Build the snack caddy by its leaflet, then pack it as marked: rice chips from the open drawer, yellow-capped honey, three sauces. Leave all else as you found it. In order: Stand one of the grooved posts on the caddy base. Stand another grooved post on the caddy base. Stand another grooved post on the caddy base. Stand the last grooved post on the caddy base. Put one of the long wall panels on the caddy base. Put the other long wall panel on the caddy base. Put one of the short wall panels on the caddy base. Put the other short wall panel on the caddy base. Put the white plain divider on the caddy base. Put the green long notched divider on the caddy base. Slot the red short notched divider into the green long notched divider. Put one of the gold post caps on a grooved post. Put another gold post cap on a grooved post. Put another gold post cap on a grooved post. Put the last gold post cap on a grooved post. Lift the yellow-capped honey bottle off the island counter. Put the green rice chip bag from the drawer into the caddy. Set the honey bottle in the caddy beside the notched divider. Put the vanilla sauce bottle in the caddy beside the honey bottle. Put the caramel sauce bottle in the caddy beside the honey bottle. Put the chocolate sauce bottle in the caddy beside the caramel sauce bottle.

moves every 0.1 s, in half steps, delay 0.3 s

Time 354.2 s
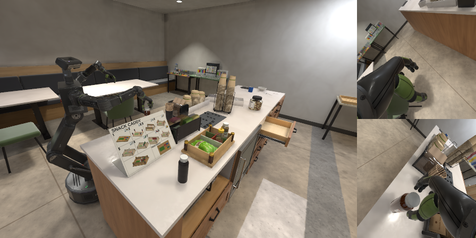C526 R428632581500600500564500577062t515508624i524585626m506585625r490540566l478539559e371594500 L299597695500600500420500440071t515496625i524410626m507410625r490459566l478461559e215585699

hold
R498498499t500505500i500496500m500495500
hold
Rt500505500m500495500
Rt500504500i500496500m500495500
Rt500504500i500495500m500495500
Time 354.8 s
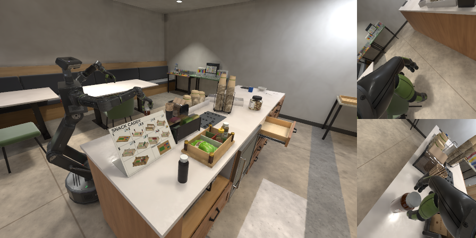C526 R428632581500600500564500577055t515512624i523582626m506581625r490540566l478539559e371594500 L299597695500600500420500440071t515496625i524410625m507410625r490459566l478461559e215585699

Rt500504500i500495500m500495500
Rt500504500i500495500m500495500
Rt500504500i500494500m500495500
Rt500504500i500494500m500495500
Rt500504500i500494500m500495500
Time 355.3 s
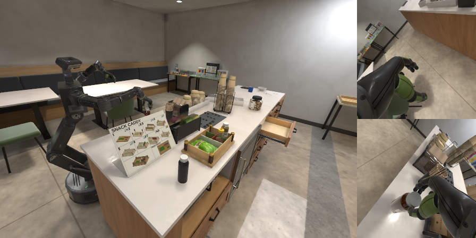C526 R428632581500600500564500577044t515517624i523576626m506575625r490540566l478539559e371594500 L299597695500600500420500440071t515496625i524410626m507410625r490459566l478461559e215585699

Rt500499500i500498500m500498500
Rt501513497i499493498m500495498r500500499l501500499
Rt502527493i499487496m500490496r500500497l501500497
Rt503537488i498482495m499485494
Ri498482495r500500497
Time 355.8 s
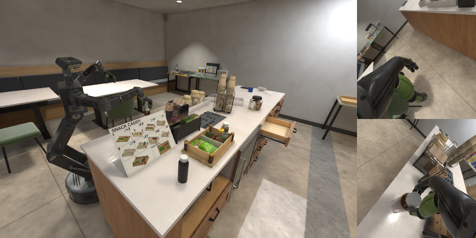C526 R428632581500600500564500577038t515518625i524571626m506570625r490540565l479539559e371594500 L299597695500600500420500440071t515496625i524410625m507410625r490459566l478461559e215585699

Rt504535488i498480494m499484494r500500497l501501498
Rm500484494l501501498
Rr500500497l500501498
hold
Rr500501497l500500498
